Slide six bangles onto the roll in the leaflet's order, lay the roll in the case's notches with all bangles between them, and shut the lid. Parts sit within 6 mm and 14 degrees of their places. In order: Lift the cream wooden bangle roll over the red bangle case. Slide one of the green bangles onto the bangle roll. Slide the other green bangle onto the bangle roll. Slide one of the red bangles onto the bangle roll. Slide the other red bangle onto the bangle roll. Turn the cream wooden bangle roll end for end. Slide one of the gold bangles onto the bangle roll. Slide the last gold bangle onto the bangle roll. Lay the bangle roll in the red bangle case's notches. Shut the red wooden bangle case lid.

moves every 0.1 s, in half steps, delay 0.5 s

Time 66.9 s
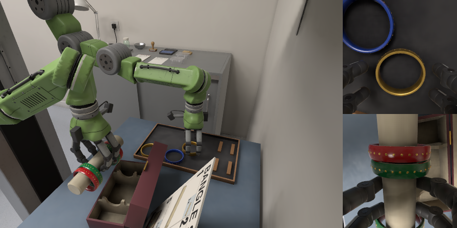C533 R452600351500600500594500467032t518476646i518524645m482524645r482476646e380565361 L520628398499600500502500600077t518547647i518454647m482453647r482546647e450556431

Lt500492500i500508500m500508500r500492500
Lt500499500i500502500m500502500r500498500
Lt500491499i500515499m500514499r500485499
Lt500479495i500531493m500531493r500468493
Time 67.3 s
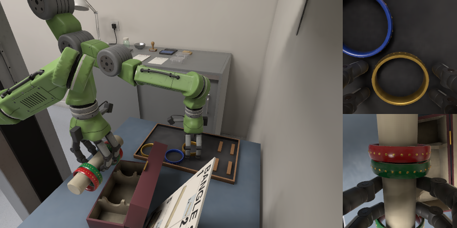C533 R452600351500600500594500467032t518476646i518524645m482524645r482476646e380565361 L520631398500600500502500600077t518547647i518453647m482453647r482547647e451556431

Lt500466490i500547484m500546484r500453484
Lt500469491m500541485
Lt500475494i500535490m500533490r500467490
L498494501t500479495i500530492m500529492r500472492
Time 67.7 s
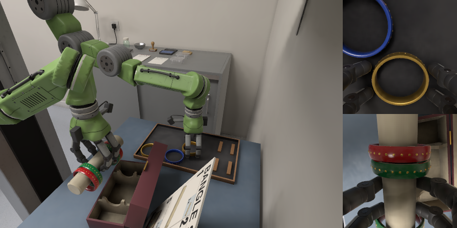C533 R452600351500600500594500467032t518476646i518524645m482524645r482476646e380565361 L520631398500600500502500600067t518542647i518459647m482459646r482542647e450556431

L496468501t500482497i500526494m500525494r500476494
L494442500496500499500t499484497i500523495m500522495r500478495
L480436497485502502500t499485498i500522496m500520496r500480496
L462446496474504506500t499486498i500521496r500481497
L452464496467506508500i500520496m500519496
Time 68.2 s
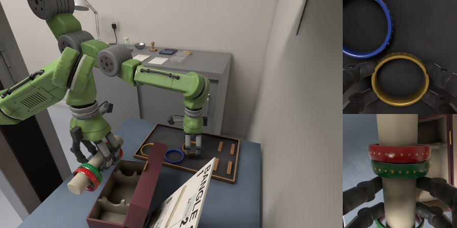C533 R452600351500600500594500467032t518476646i518524645m482524645r482476646e380565361 L520631398500600500502500600056t519536646i518465646m482466646r482535646e450556431

L448476495463506507500r500482496
L448484495463506509500
L450484494461506509500t500486497m500518496r500482496
L450484494461508509500
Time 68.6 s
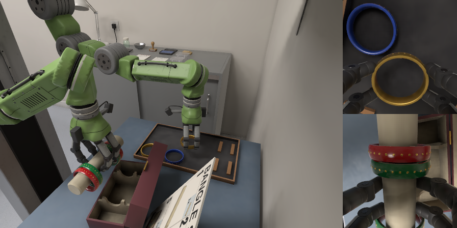C533 R452601351500600500594500467032t518476646i518524645m482524645r482476646e380564361 L517621397499600493503507600057t518537646i518464646m482465646r482535646e448555433

L448486493461508509500t500487498i500519496
L448486493463506509500
L448486493463506509500
L449484491461506507500
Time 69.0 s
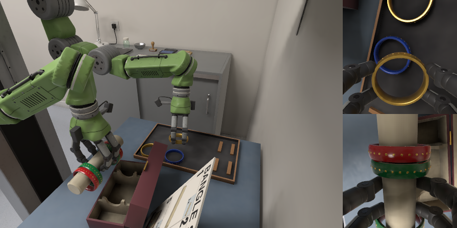C533 R452600351500600500594500467032t518476646i518524645m482524645r482476646e380564361 L505616395493593465507536593057t518537646i518464646m482465646r482535646e436560442

L449484491461506507500
L448486493461506509500
L448486493461506509500
L449488491461508509500
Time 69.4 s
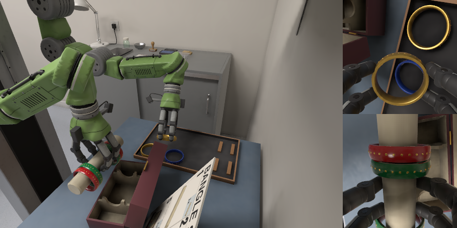C533 R452600351500600500594500467032t518476646i518524645m482524645r482476646e380564361 L494613393486580442508559580057t519537646i518464646m482465646r482535646e428563448

L449488491461508507500
L449488491463506507500
L449488491463506507500
L449488491463506507500
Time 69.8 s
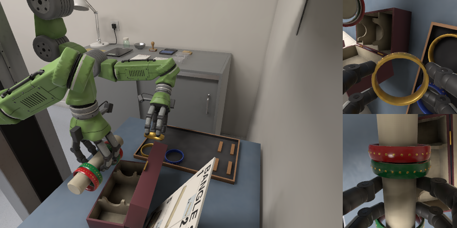C533 R452600351500600500594500467032t518476646i518524645m482524645r482476646e380564361 L484609390480560423507579560057t519537646i518464646m482465646r482535646e420566452

L449488489461508507500
L453490482461508509500
L463494476463506507500
L473498475469504507500
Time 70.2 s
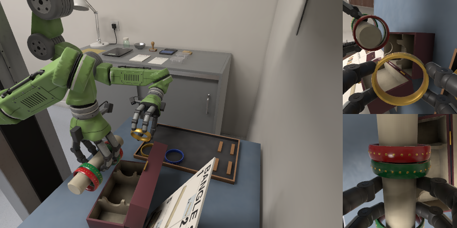C533 R452600351500600500594500467032t518476646i518524645m482524645r482476646e380565361 L474606388475540412506592540057t519537646i518464646m482465646r482535646e415569454

L485500478478504505500
L491500485
L497500495496500501500
L498498500
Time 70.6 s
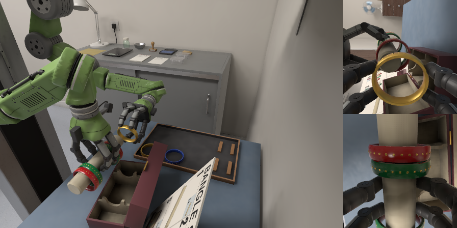C533 R452600351500600500594500467032t518476646i518524645m482524645r482476646e380565361 L464603384469510406502599510057t519537646i518464646m482465646r482535646e411573454

L498498501500500500500
L497498497
L493498478
L490496458
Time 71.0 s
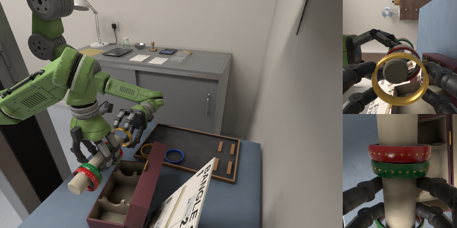C533 R452601351500600500594500467032t518476646i518524645m482524645r482476646e380565361 L462603381467500406500600500057t519537646i518464646m482465646r482535646e412574453

L486500451
L483504452
L485502463
L487500476t500490499i501515498m501513498r501487498
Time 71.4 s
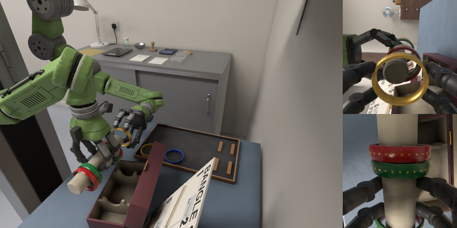C533 R452600351500600500594500467032t518476646i518524645m482524645r482476646e380565361 L461603379467500406500600500057t519537646i518464646m482465646r482535646e412574453

L493500488t500497500i500505500m500505500r500495500
Lt500501500i500499500m500499500r500501500
Lt500501500i500499500m500499500r500501500
Lt500502500i500498500m500498500r500501500
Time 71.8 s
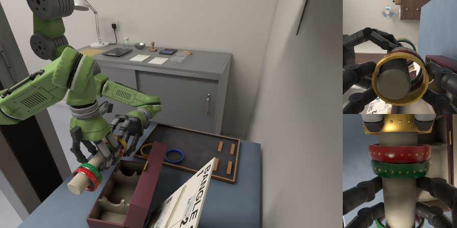C533 R452600351500600500594500467032t518476646i518524645m482524645r482476646e380565361 L459603369467500406500600500057t519537646i518464646m482465646r482535646e411575451

Lt500502500i500498500m500498500r500502500
Rt500530487i500457476m500458477 Lt500505500i500494500m500493500r500506500
Lt500508500i500490500m500490500r500511500
Li500492500r500509500
Lr500505500
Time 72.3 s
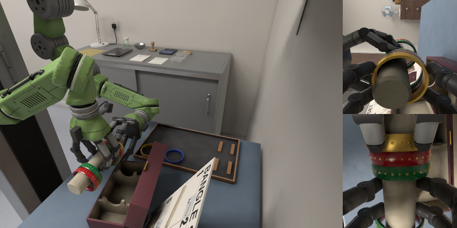C533 R452600351500600500594500467032t518476646i518524645m482524645r482476646e380565361 L458604368467500406500600500062t519540647i518462647m482463646r482538647e411575451

hold
hold
L500498506
L508500527
R498498501500498500500 L517504554t500496500i500503500m500503500r500497500
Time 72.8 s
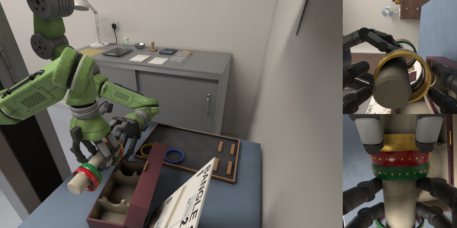C533 R452600351500600500594500467032t518476646i518524645m482524645r482476646e380565361 L458603368467500406500600500077t519547647i518454647m482455647r482546647e411575451

R498498501500482500500t500529487i500458477m500458478e498488501 L524504574503502497500t500495500i500507500m500507500r500493500e507502506
R498498501500464500500 L527502579508504492500t500484499i500522498m500522498r500478498
R498498501500452500500 L521502555518508486500t500497500i500505500m500506500r500495500
R498498500500446500500 L513504524526512480500t500503500i500496500m500495500r500504500
R498498500500438500500 L507506506531514477500m500489501
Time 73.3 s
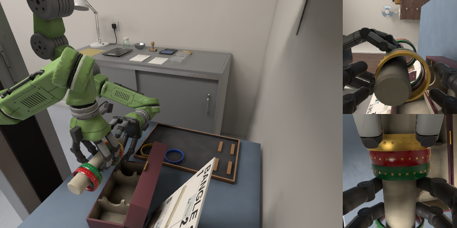C533 R452600351500600500595500467032t518476646i518524645m482524645r482476646e380564361 L460604372467500406500600500079t519548647i518453647m482453646r482547647e412575452

R498498500500430500500 L506506501531514477500i500493500r500507500
R498498501500420500500e500500500 L505506503530514479500
R498496501500412500500 L505504503528514478500
R498498500500402500500e502504500 L505506505529514476500e511476490
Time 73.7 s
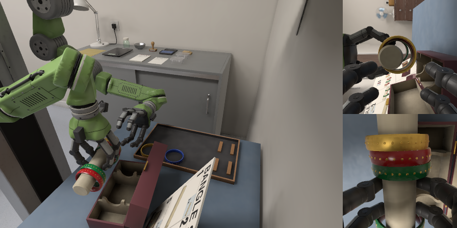C533 R452601351500600500600500494032t518476646i518524645m482524645r482476646e379562361 L465605385464511407507599509057t519538646i518465646m482466646r482535646e415574454

R498498500500396500500e504506501 L505504503531512477500
R498498500500392500500 L505506503531512477500
R498498501500388500500e498496500 L503506503531514477500
R498498501500390500500e500500500 L505504503529514476500
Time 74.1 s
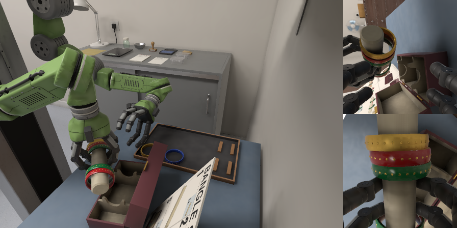C533 R452601351500600499589500546032t518476646i518524645m482524645r482476646e379561361 L466608386459536416524593528072t519544647i518456646m482457647r482544647e417572452

R498498500500392500500e500502498 L505506503528512478500
R498498500500398500500e500500498 L503506503528512478500
R498498500500406500500e500500500 L503506503531514477500
R498498501500416500500e502502500 L503506503531514477500e503494488
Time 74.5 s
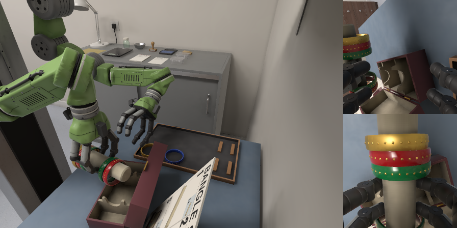C533 R452601351500600500532500595032t518476646i518524645m482524645r482476646e379561361 L468610387460559430542580543072t519544647i518456646m482456647r482544646e418568450

R498496501500424500500 L503506503531512477500
R498496501500432500500 L503508503529512476500
R498498500500440500500 L503508503528512478500
R498498501500448500500 L501508502528514478500
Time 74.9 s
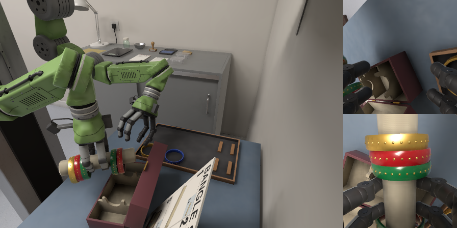C533 R452601351500600500458500591032t518476646i518524645m482524645r482476646e379561361 L469612388465578448558561554072t519544647i518456646m482456647r482544646e419567447

R498498501500458500500 L501508502528514478500
R498498501500474500500 L501506502525510482500
L501504502518506486500
L500502500510504492500
